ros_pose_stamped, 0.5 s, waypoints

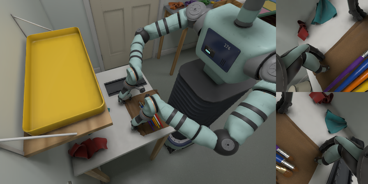R 532 -92 16, -24 0 -97, 97 0 -24, 24, tips 13 21 105, 18 57 105, 3 57 105. L 528 77 17, -24 0 -97, -97 0 24, 23, tips 13 -21 105, 17 -57 105, 3 -57 106. Base. Camera 673 336 709, -26 -53 -80, -91 40 3
right_pose: {position: {x: 0.5322, y: -0.0919, z: 0.0165}, orientation: {x: -0.701, y: -0.703, z: 0.086, w: 0.087}}
right_gripper: {position: 0.0240}
right_thumb: {thumb_x: 0.0129, thumb_y: 0.0206, thumb_z: 0.1048}
right_index: {index_x: 0.0179, index_y: 0.0572, index_z: 0.1048}
right_middle: {middle_x: 0.0035, middle_y: 0.0573, middle_z: 0.1048}
left_pose: {position: {x: 0.5275, y: 0.0772, z: 0.0169}, orientation: {x: 0.703, y: -0.701, z: -0.085, w: 0.084}}
left_gripper: {position: 0.0234}
left_thumb: {thumb_x: 0.0127, thumb_y: -0.0211, thumb_z: 0.1046}
left_index: {index_x: 0.0172, index_y: -0.0572, index_z: 0.1053}
left_middle: {middle_x: 0.0029, middle_y: -0.0569, middle_z: 0.1056}
base: {forward: 0.0000, left: 0.0000, turn_left: 0.000}

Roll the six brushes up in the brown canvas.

right_pose: {position: {x: 0.5426, y: -0.0922, z: 0.0151}, orientation: {x: -0.701, y: -0.702, z: 0.087, w: 0.087}}
right_gripper: {position: 0.0265}
right_thumb: {thumb_x: 0.0130, thumb_y: 0.0214, thumb_z: 0.1039}
right_index: {index_x: 0.0179, index_y: 0.0622, index_z: 0.1058}
right_middle: {middle_x: 0.0035, middle_y: 0.0575, middle_z: 0.1048}
left_pose: {position: {x: 0.5409, y: 0.0759, z: 0.0150}, orientation: {x: 0.703, y: -0.701, z: -0.086, w: 0.084}}
left_gripper: {position: 0.0273}
left_thumb: {thumb_x: 0.0128, thumb_y: -0.0208, thumb_z: 0.1044}
left_index: {index_x: 0.0183, index_y: -0.0626, index_z: 0.1057}
left_middle: {middle_x: 0.0034, middle_y: -0.0594, middle_z: 0.1059}
